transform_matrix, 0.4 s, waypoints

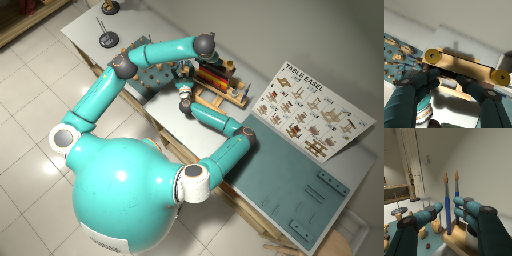R 621 13 154, 91 42 2, 42 -91 0, 20, tips 0 -19 145, 12 18 146, -12 18 146. L 590 -132 267, 43 1 -90, -1 -100 -1, 30, tips 0 24 146, 12 -23 147, -12 -23 147. Base. Camera -25 -278 1102, 33 13 -93, 32 -95 -2
right matrix: -0.021 0.416 0.909 0.621 -0.007 -0.909 0.416 0.013 1.000 0.003 0.022 0.154; gripper: 0.020; thumb: 0.000 -0.019 0.145; index: 0.012 0.018 0.146; middle: -0.012 0.018 0.146
left matrix: 0.905 -0.007 0.426 0.590 -0.010 -1.000 0.006 -0.132 0.426 -0.010 -0.905 0.267; gripper: 0.030; thumb: 0.000 0.024 0.146; index: 0.012 -0.023 0.147; middle: -0.012 -0.023 0.147
base: 0.000 0.000 0.000

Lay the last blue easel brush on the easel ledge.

right matrix: -0.021 0.416 0.909 0.608 -0.007 -0.909 0.416 0.006 1.000 0.003 0.022 0.154; gripper: 0.021; thumb: 0.000 -0.020 0.145; index: 0.012 0.019 0.147; middle: -0.012 0.019 0.146
left matrix: 0.904 -0.004 0.427 0.591 -0.008 -1.000 0.006 -0.132 0.427 -0.009 -0.904 0.266; gripper: 0.031; thumb: 0.000 0.026 0.146
